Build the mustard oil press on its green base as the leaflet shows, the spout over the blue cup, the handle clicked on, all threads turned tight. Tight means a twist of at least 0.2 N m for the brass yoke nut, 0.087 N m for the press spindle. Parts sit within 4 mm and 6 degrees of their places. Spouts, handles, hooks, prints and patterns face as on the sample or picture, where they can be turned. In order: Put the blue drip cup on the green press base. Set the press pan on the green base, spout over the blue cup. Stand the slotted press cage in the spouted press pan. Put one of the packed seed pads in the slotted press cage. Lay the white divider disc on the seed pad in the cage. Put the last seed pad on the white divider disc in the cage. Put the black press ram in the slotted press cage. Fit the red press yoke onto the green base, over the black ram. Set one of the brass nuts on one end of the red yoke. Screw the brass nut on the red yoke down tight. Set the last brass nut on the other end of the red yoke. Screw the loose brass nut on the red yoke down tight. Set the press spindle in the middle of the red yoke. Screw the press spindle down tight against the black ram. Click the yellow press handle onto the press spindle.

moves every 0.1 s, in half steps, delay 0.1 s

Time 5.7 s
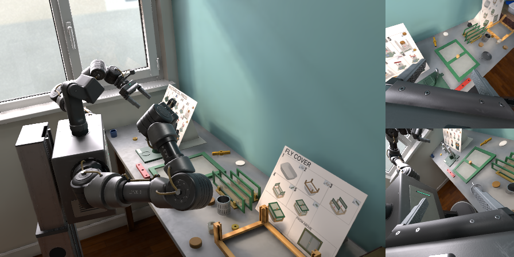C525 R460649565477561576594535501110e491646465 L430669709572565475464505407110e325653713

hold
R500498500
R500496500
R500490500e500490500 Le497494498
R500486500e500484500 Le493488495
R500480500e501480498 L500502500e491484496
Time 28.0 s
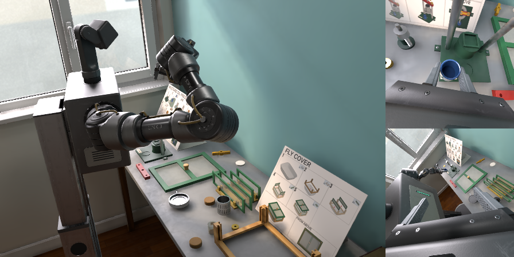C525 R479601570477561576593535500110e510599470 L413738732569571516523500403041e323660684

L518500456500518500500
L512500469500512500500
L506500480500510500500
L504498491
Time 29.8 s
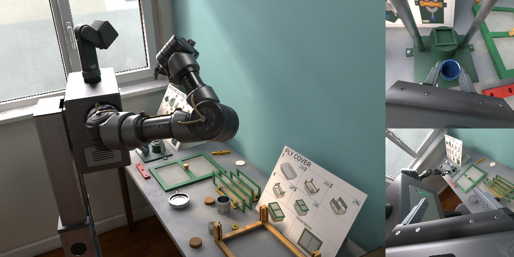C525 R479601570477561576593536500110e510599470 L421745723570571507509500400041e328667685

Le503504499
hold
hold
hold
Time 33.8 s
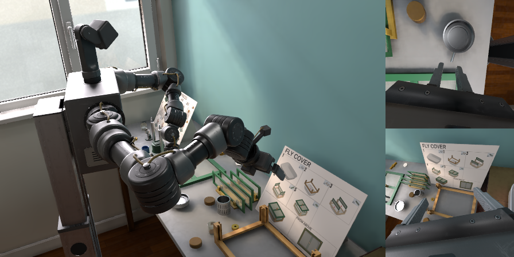C525 R549660506543575551576500435110e474617430 L468737622506596474402500479030e469640696

L495510487502506501500
L497504493
L498502499
hold
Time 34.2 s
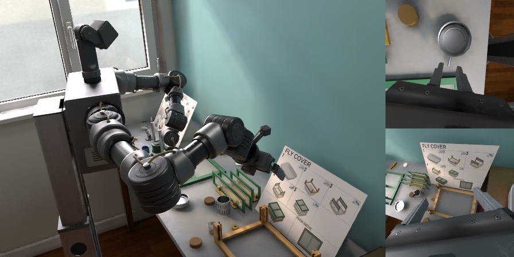C525 R549660506543575551576500435110e474617430 L467739620505597474402500482030e471642693

hold
L500504500
L502520494
L502540487
L503554485e502540477
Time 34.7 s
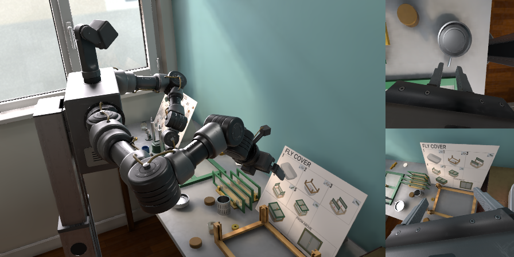C525 R549660506543575551576500435110e474617430 L467741620505597474402500482030e471645692

L502556487
L502542494501502498500
L499524497
L500508500500500500500
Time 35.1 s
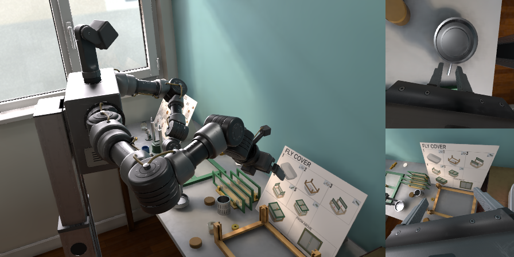C525 R549660506543575551576501435110e474618430 L468751618505597475402500483030e471651689

hold
hold
L500500500500500500470
L500500500
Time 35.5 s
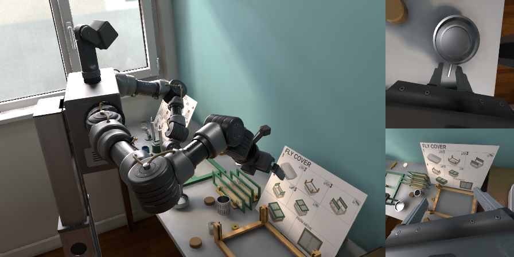C525 R549660506543575551576500435110e474618430 L468751617504597475402500482030e471651689

hold
hold
hold
hold
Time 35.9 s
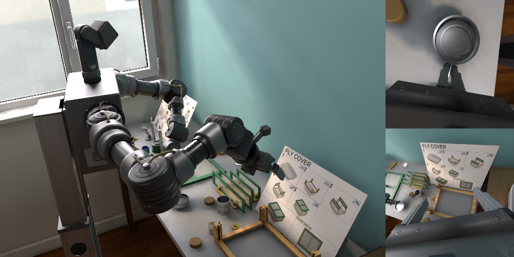C525 R549660506543575551576500435110e474618430 L468751617504597475402500483008e471651689

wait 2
L498470503
L496446509500498500500
L487442533498486499500
L475462561498472499500
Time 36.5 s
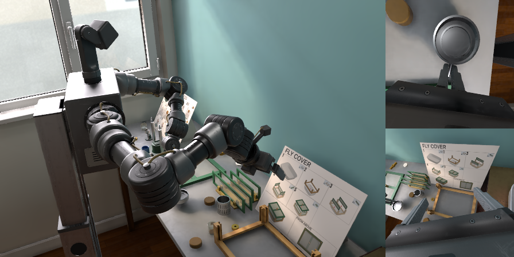C525 R549660506543575551576501435110e474618430 L467744620505597475402500479008e471646692

L465476583498462499500e426492590
L462484590498460499500e405502595
L459490594499460502500e392502596
L461492592499460502500e389494586
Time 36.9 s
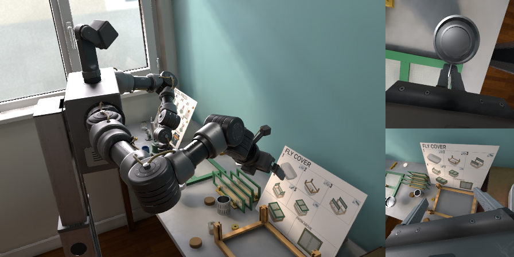C525 R549660506543575551576500435110e474617430 L459741638512597478411500454008e454645711

L458494588500460500500e388488578
L456494589498460499500e378482571
L455496590498460499500
L455496590498460499500
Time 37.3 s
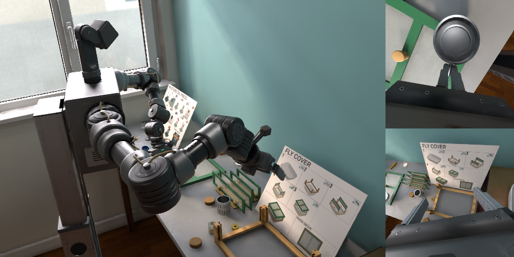C525 R549660506543575551576501435110e474617430 L451740656517597481428500431008e430642725

L453496589500460500500e357484545
L451494585501460498500e361480532
L446492584501460498500e370468522
L443488582499460497500
